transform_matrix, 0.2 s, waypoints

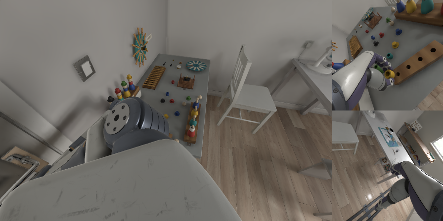R 621 66 1240, 0 0 -100, 100 0 0, 96, tips 15 -12 123, 21 106 124, 4 106 125, -13 107 122, -28 104 102. L 105 528 846, -1 0 -100, -79 -62 1, 19, tips 15 -28 124, 24 -61 126, 6 -63 125, -10 -41 58, -22 -41 53. Base. Head 71 48. Camera 76 74 1435, 22 63 -75, 94 -33 0
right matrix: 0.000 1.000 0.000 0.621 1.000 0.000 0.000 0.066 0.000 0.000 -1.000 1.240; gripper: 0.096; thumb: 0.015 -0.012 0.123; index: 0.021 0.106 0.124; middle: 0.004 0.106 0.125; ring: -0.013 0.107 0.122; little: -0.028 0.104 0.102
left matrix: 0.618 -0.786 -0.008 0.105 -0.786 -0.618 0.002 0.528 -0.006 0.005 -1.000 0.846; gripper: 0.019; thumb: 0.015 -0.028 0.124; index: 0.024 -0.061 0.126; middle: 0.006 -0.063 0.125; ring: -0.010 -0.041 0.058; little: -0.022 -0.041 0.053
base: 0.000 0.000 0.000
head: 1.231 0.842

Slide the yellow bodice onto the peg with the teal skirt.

right matrix: -0.001 1.000 0.000 0.621 1.000 0.001 0.000 0.066 0.000 0.000 -1.000 1.240
left matrix: 0.561 -0.828 -0.008 0.165 -0.828 -0.561 0.002 0.509 -0.006 0.005 -1.000 0.864; gripper: 0.004; thumb: 0.016 -0.041 0.121; index: 0.023 -0.054 0.124; middle: 0.006 -0.058 0.123; ring: -0.010 -0.042 0.056; little: -0.022 -0.042 0.051
